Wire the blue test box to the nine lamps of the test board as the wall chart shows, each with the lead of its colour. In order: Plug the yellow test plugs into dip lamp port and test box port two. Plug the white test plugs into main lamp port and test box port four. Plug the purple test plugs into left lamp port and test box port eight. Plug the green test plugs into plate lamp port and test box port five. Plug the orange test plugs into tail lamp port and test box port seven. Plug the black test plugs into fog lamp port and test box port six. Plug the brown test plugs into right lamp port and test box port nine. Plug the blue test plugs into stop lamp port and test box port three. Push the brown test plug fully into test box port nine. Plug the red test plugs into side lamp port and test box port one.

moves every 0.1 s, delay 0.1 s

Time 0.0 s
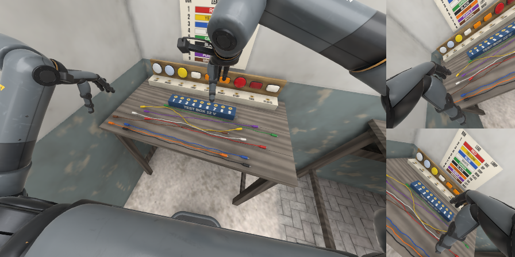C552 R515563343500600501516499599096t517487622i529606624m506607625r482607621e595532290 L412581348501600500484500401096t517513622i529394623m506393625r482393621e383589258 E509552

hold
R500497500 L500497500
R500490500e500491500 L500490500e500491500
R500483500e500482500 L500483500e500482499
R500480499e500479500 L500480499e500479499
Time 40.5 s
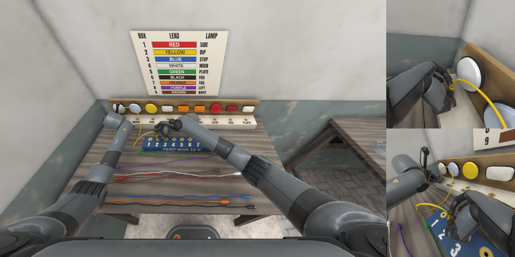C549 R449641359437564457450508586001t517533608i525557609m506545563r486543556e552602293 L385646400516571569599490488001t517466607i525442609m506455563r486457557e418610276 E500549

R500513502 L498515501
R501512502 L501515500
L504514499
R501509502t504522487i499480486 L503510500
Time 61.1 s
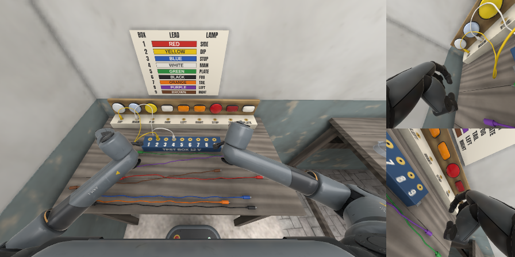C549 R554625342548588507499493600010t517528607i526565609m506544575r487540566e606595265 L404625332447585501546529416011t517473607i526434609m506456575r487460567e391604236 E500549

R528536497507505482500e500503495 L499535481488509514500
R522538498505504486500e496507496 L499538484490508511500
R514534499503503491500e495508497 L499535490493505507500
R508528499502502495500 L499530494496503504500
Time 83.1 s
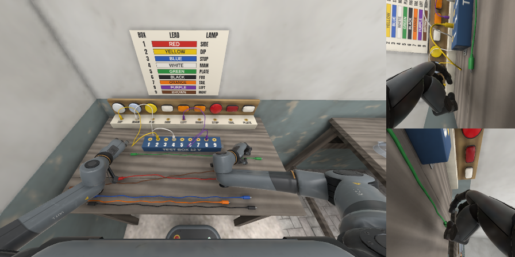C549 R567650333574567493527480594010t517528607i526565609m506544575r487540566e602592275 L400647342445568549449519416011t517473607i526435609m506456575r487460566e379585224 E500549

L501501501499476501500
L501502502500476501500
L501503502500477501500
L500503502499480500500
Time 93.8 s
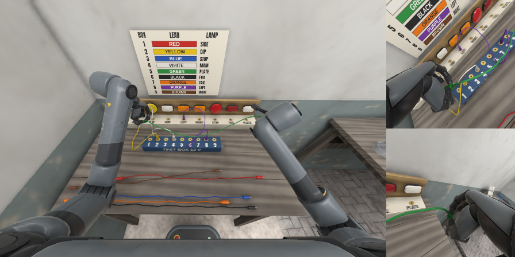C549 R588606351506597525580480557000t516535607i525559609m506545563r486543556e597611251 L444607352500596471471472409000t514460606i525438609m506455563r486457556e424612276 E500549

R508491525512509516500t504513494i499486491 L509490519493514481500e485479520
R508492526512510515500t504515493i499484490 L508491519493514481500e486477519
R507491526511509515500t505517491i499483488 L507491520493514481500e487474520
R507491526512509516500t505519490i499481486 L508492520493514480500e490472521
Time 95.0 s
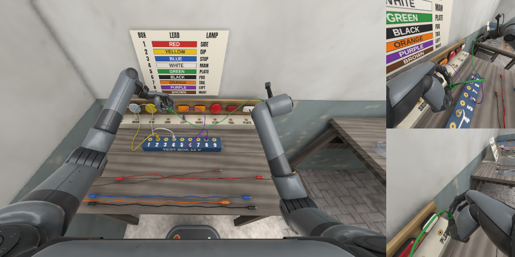C549 R588613382476574563597512523000t516535607i525559609m506545563r486543556e579615265 L472612371544573448434487426000t514460606i525438609m506455563r486457556e419592294 E500549

R492540517503508500500 L519542483491488498500
R496536514503508500500t504511495i499487491 L506537478489491497500t508483490i499519488
R498530510503506500500t504514494i499485490m500499500 L500531480491494497500t508487493i499515491m500500499r500500499
R499524506502504500500t504516492i499484489 L500526486494497498500t507491496i499511494r500499499
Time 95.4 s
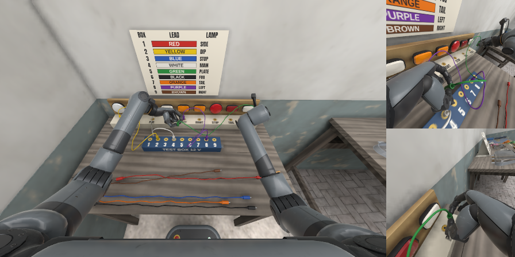C549 R585630389484572568599512512001t517535608i525558609m506546563r486543556e573617267 L480629364555564447447478418000t515460606i525438609m506455563r486457556e421604284 E500549

R501517503501503500500 L500518493497499499500t506492496i499510494r500500499
R501511501t503511495i499488492 L500512497498499500500t502492496
R500506500t503509496i499489493 L500506499m500500501r500500501
L500503499500500500500t502490495i499511494r500500501
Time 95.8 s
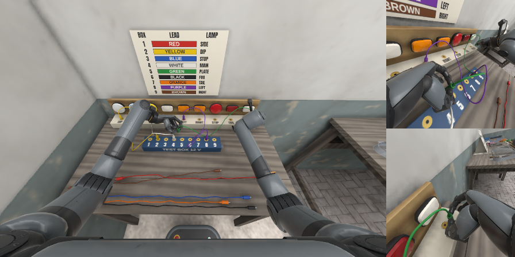C549 R585637391486571569599511509001t517535608i525558609m506545563r486543556e570617267 L480636361557561445448475418000t517461607i525438609m506455562r486457555e421608280 E500549

Lt503488494i499513493
Lt504486492i499515491
Lt504484491i499517490
Lt504482489i498519488
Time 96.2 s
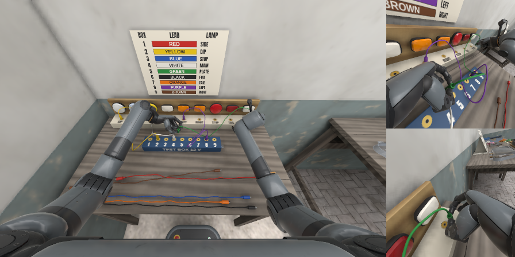C549 R585637391486571569599511509001t517534608i525558609m506545563r486543556e570617267 L480636361557561445448475418000t516461606i525438609m506455563r486457556e421608280 E500549

Lt505480488i499520487
Li498520486
hold
hold
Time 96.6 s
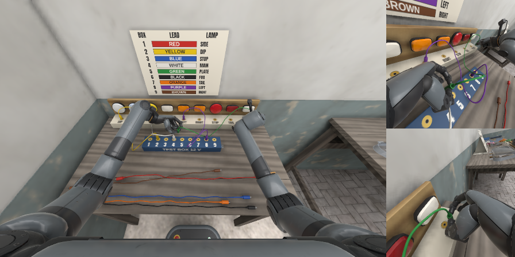C549 R585637391486571569599511509001t517534608i525558609m506545563r486543556e570617267 L480636361557561445448475418000t515460606i525439609m506455563r486457556e421608280 E500549

L503501497
R500500501 L507503493499500500500
R499500505501500501500 L510505490498500500500
R498501510502500501500 L511507489498500500500
R497504513502500501500e501495509 L509510491498500500500
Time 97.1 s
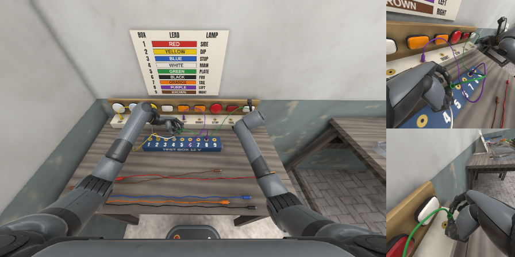C549 R585637392486570570599512509001t517534608i525558609m506545563r486543556e570617268 L482637358557560444448474418000t515460606i525439609m506455563r486457556e421609278 E500549

R496506512502500502500 L507512493
R498505508 L504510496
R499505504 L501507499
R500505501 L499506500
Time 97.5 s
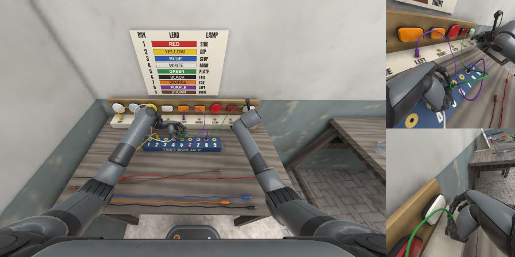C549 R584639397484568571599514509001t517534608i525558609m506545563r486543556e570615271 L485641355557560443448472419000t514460606i525439609m506455563r486457556e422611276 E500549

R500505500 L500505500
R500505500 L500505500
R500505500 L500506500
R500505500 L500506500
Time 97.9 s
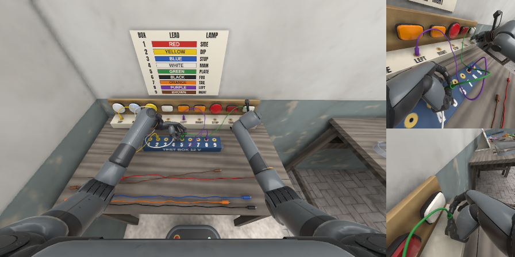C549 R584641397484568571599513509001t517534608i525558609m506545563r486543556e569615271 L485643355557560443448472419000t515460606i525439609m506455563r486457556e423611276 E500549

R500505500 L500506500
R500505501t502512495i499487492 L500506500499500500500
Rt503514493i499485490
Rt503516492i499484488 L499506501
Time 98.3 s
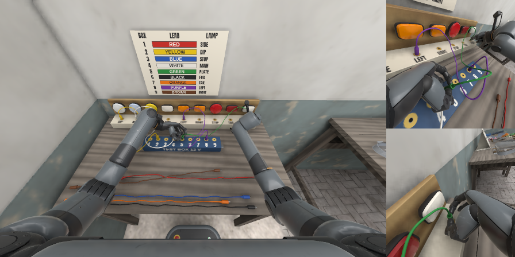C549 R584642398484568572599513509001t518534608i525558609m506545563r486543556e569615272 L485644356557560443448472419000t515460606i525439609m506455563r486457556e423611277 E500549

Rt504518491i499482487
Rt504520489i499480485
Rt504521488
hold
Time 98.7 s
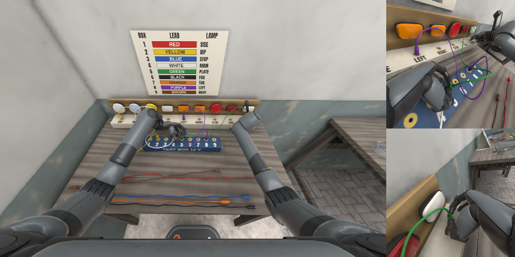C549 R584642398484568572599513509001t517534608i525558609m506545563r486543556e569615272 L485644356557560443448472419000t515460606i525439609m506455563r486457556e423611277 E500549

R500505502498500500500
R500506502497500499500
R501508502 L498506502500500503500
R501510501498500500500 L497506504501500506500
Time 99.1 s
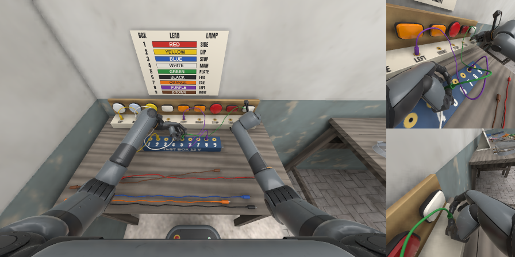C549 R584642398484569571599513509000t516535607i525558609m506545563r486543556e569615273 L486644356557560443448472419000t515460606i525439609m506455563r486457556e423611277 E500549

R501511501 L496506505502500507500
R500512501 L495507506501500507500
R500514501 L495508506500500505500
R500516501 L497510504
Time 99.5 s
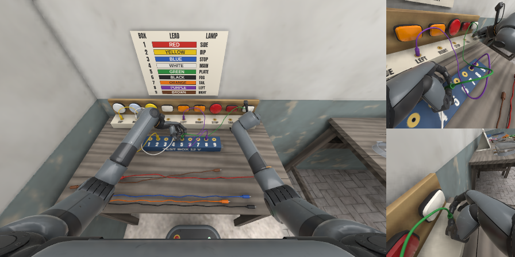C549 R583643398484569571599513509000t516535607i525558609m506545563r486543556e569615274 L485644357550567445451470418000t515460606i525439609m506455563r486457556e422610279 E500549

R500517501 L498511503
R500515501 L498512502
R502514501 L498513502
R504514502 L497514503
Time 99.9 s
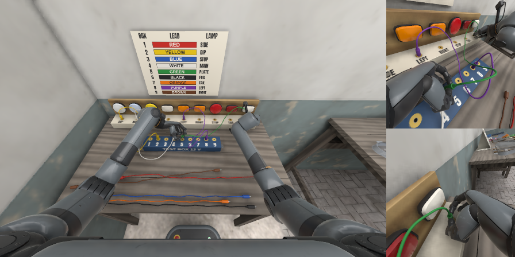C549 R583644399484569571599513509000t517535607i525559609m506545563r486543556e569615274 L485645358549568446451470418000t515460606i525439609m506455563r486457556e422610279 E500549

R501514501
R497514500
R498510500 L496511503
R500507501 L496510503
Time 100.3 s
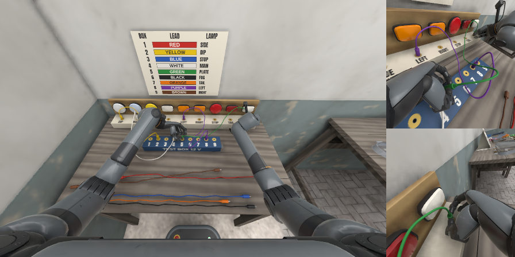C549 R583644399484569571599513509000t517535607i525559609m506545563r486543556e568615274 L485645358549568446451471418000t516461605i525440608m506455563r486457556e422610279 E500549

R501506501 L496509503
hold
hold
L497505502
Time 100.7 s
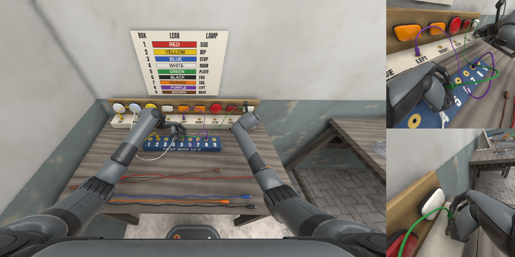C549 R584644398484570570599513509000t517535607i525558609m506545563r486543556e568615274 L485645357549568446451470418000t516461605i525440608m506455563r486457556e422610278 E500549

L498501501499500499500
L501498498498500497500
L505495495497499496500
L507494495497499496500
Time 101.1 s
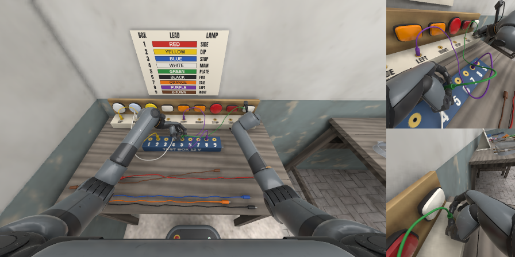C549 R584644398484570570599513509000t517535607i525559609m506545563r486543556e569615273 L485644356550567445451470418000t515460605i525439608m506455563r486457556e422611277 E500549

L506497495496500496500t506485492i499516490
L504500495497500497500i499516491
L503503497498499498500t507483491i499518489
Lt507481489i499519487
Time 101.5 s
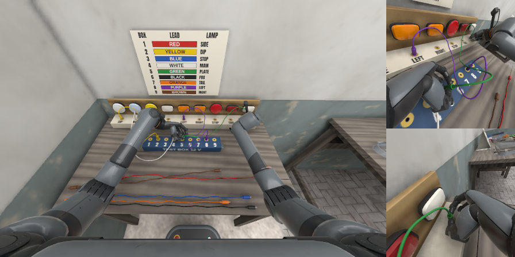C549 R584644398484570570599513509000t517535607i525559609m506545563r486543556e569615272 L487642354554562443449469419000t514460606i525439609m506455563r486456556e423611276 E500549

hold
hold
L500502499
hold
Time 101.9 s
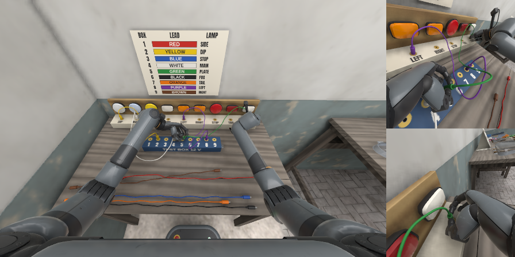C549 R584644398484570570599513509000t517535607i525559609m506545563r486543556e569615273 L488642353554561442449469420000t513459606i525439609m506455563r486456556e423612276 E500549

hold
hold
L498501499500503501500
L497500499501507503500
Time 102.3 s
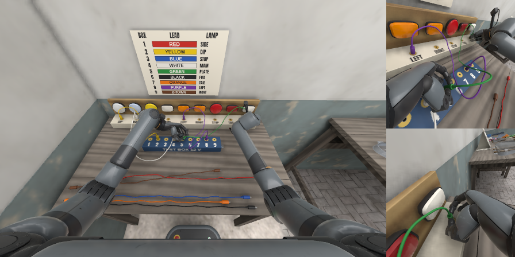C549 R584644398484570570599513509000t517535607i525559609m506545563r486543556e569615272 L488642353554561442449469420000t513459606i525439609m506455563r486456556e423612275 E500549

L496499499501509504500
L496499499501508503500
L498501500501505502500
L499504502t508483490i499518488
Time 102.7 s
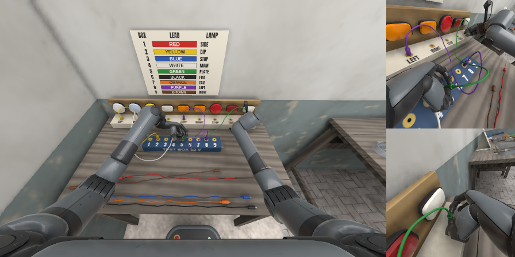C549 R584644398484570570599513509000t517535607i525559609m506545563r486543556e569615273 L486642352544564437441468426000t513459606i525439609m506455563r486456556e423609279 E500549

L499505503t507487493i499514491
L499505503i499515491
L500505502t507484491i499517489
L500505502t507482490i498519488
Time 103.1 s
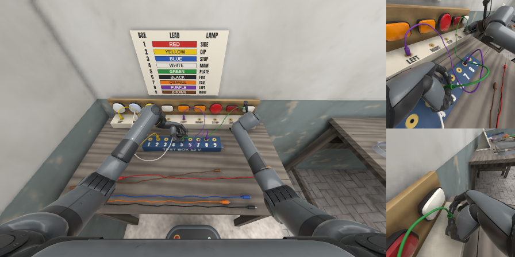C549 R584644398484570570599513509000t517535607i525559609m506545563r486543556e569615273 L485644353542565437440467427000t514459606i525439609m506455563r486456556e423608280 E500549

L500504503t507486492i499515490
L499504503t507486492i499516490
L498503504t508484491i499518489
L498503505t508482489i499520487
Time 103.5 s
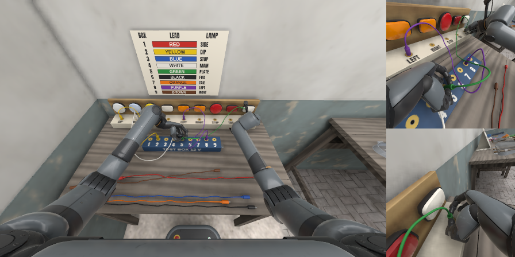C549 R584644398484570570599513509000t517535607i525559609m506545563r486543556e569615273 L485644354542565437440468427000t513459606i525439609m506455563r486457556e423608281 E500549

L497503506t507481489
L497503507
L496504507
L496504508
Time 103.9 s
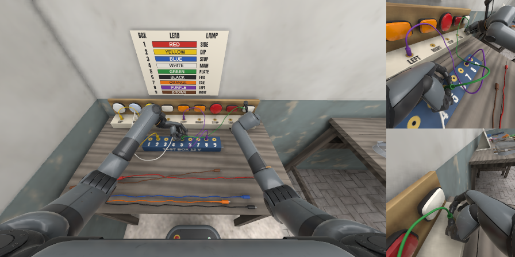C549 R584644398484570570599513509000t517535607i525559609m506545563r486543556e569615273 L485644355542565437440468427000t513460606i525440609m506455563r486457556e424608282 E500549

hold
hold
hold
hold
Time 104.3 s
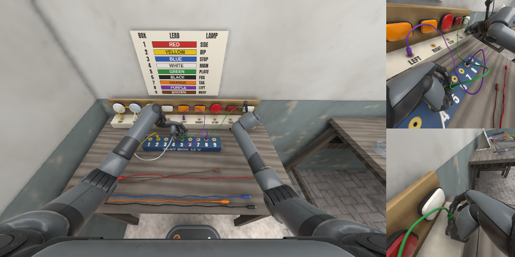C549 R584644398484570570599513509000t517535607i525559609m506545563r486543556e568615274 L485644356543565437440468427000t513460606i525440609m506455563r486457556e424607283 E500549

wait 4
Lt507481489i498519487
L497503505t506485492i499515490
Lt506488494i499513492
L497502505t505489495i499511493
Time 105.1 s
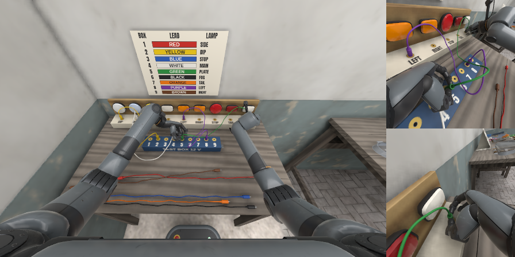C549 R584644398484570570599513509000t517535607i525559609m506545563r486543556e569615273 L485644356543565437440468427000t513460606i525440609m506455563r486457556e424607283 E500549

Lt505490496i499510494
Lt504491496i499509494
Lt504492496
Li499509495
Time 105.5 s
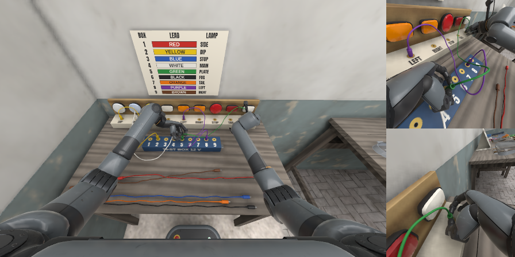C549 R584644398484570570599513509000t517535607i525558609m506545563r486543556e569615273 L485644356543565437440468427000t515461607i525439610m506455563r486457556e424607283 E500549

Lt504493497
Li499508495
L498502503499499500500t503491496i499510494m500500501r500501501
L496503505497499496500t505484491i499516489
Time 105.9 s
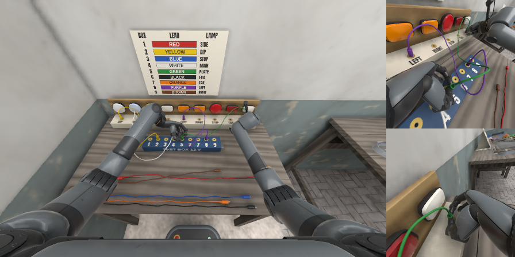C549 R584644398484570570599513509000t517535607i525558609m506545563r486543556e569615273 L485644356543565437440468427000t515461607i525439610m506455563r486457556e424607283 E500549

L495503507494499493500t505479487i498521485
L495503506
L496504505498499499500t506479487
L496506505m500500499
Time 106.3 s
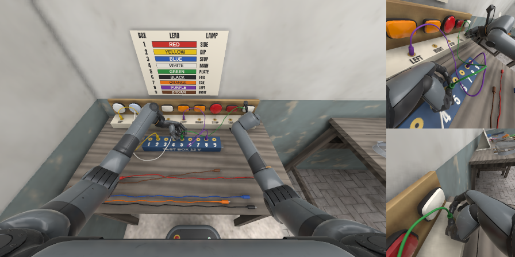C549 R584644398484570570599513509000t517535607i525559609m506545563r486543556e568615273 L484644357547558434439468428000t515461607i525439610m506455564r486458557e425606285 E500549

L496507505r500499499
L496509504
L496510504
L497511504
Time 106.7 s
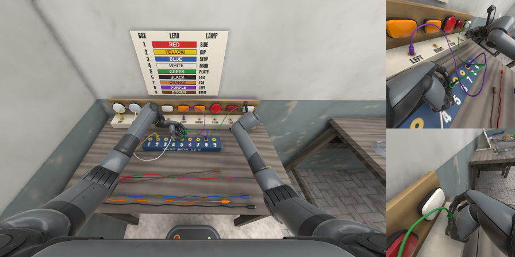C549 R583644398484570570599513509000t517535607i525558609m506545563r486543556e568615274 L484645357548558434439468428000t515461607i525439610m506455563r486457556e425606285 E500549

L497512503
L496512502
L497512502499500500500
hold
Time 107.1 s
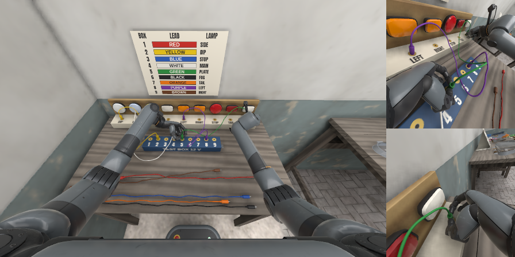C549 R584644398484570570599513509000t517535607i525559609m506545563r486543556e568615274 L484646358548558434439468427000t516461607i525439610m506455563r486457556e426606286 E500549

hold
L497508502
hold
Rt505522488i499480486 L497507502
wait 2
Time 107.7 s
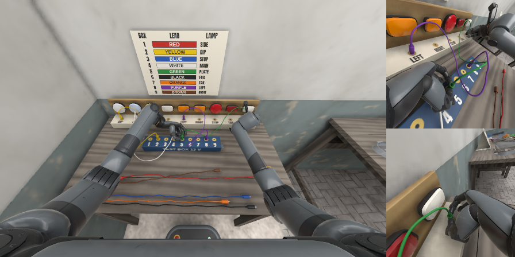C549 R583644398484570570599513509000t517535607i525559609m506545563r486543556e568615273 L484646357547558434439468428000t516461607i525439610m506455563r486457556e426606285 E500549

Lt504481489i498520487m500500501r500501501
Lt503492495i499511493m500501505r500502504
Lt501505500i500501498m500499507r500501507
Lt501510501i500497499m500501509r500502509
Lt500511501m500501507
Lt499508501i500497500m500501505r500500503
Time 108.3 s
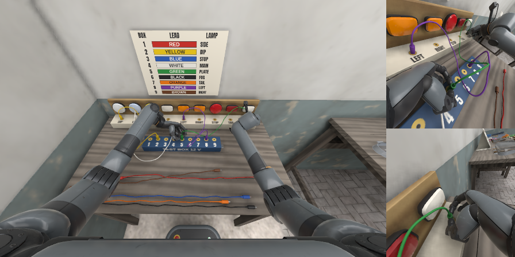C549 R584644398484570570599513509000t517535607i525559609m506545563r486543556e569615273 L484646358547559434439468427005t519468608i525437609m506456572r487459563e426606285 E500549

Lt498505500i500499500r500500503
Lr500500504
Lr500500504
Lt498500500r500500505
L500504499501500498500t498499500
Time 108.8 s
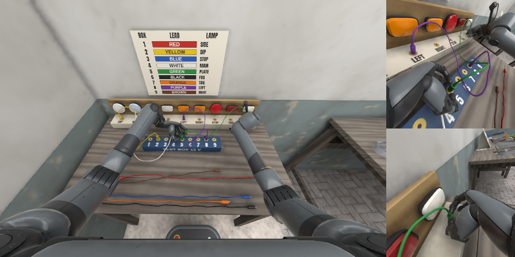C549 R584644398484570570599513509000t517535607i525559609m506545563r486543556e569615273 L484646358547559434439468427013t518475608i526436609m506456575r487460565e426606285 E500549

L501500499505500498500t497498500r500499505
L502498499508500497500r500499504
L501498500509499497500t498498499
L500498502509499498500r500500498
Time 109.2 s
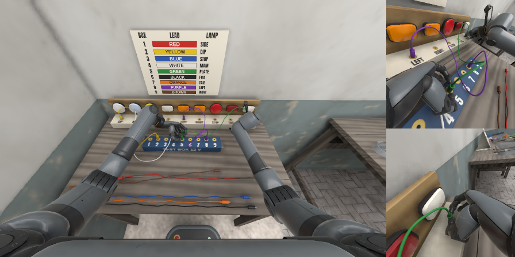C549 R584644398484570570599513509000t517535607i525559609m506545563r486543556e569615273 L485645357548564440439476425011t516473608i526436609m506456575r487459570e425608282 E500549

L500498502509500498500
L500499502507500498500t500499500
Lr500500499
L500500501501500499500
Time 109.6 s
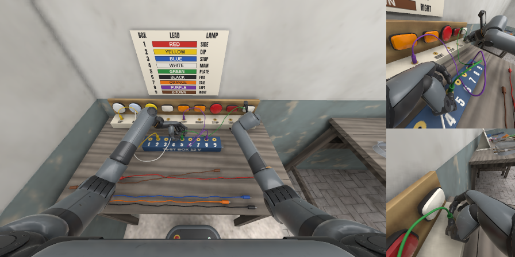C549 R584644398484570570599513509000t517535607i525559609m506545563r486543556e569615273 L485645358550569448439486422009t516471607i526436609m506456575r487459568e423610278 E500549

hold
L500501501t501500500
hold
Lt501501500
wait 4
L501502502
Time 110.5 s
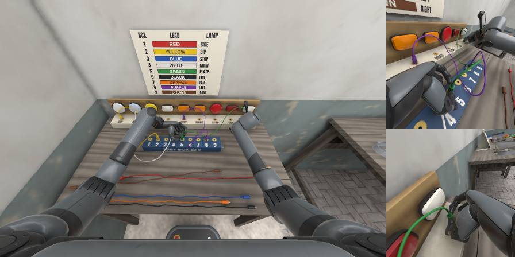C549 R584644398484570570599513509000t517535607i525559609m506545563r486543556e569615273 L484644358550569448438487422009t518471607i526436609m506456575r487459567e423610278 E500549

Lt499501501
hold
hold
L501500502
L502500503500501500500t500499499
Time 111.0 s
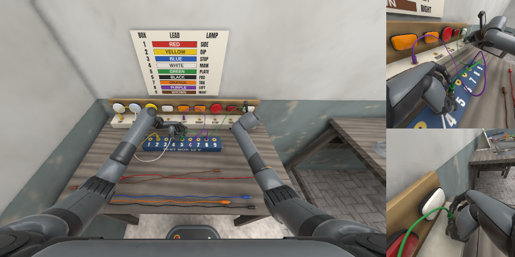C549 R584644398484570570599513509000t517535607i525559609m506545563r486543556e569615273 L485645358550569448438487422010t517473608i526436609m506456575r487459567e423610278 E500549

hold
L501500502
hold
Lt500499500
Lt500497500i500503500
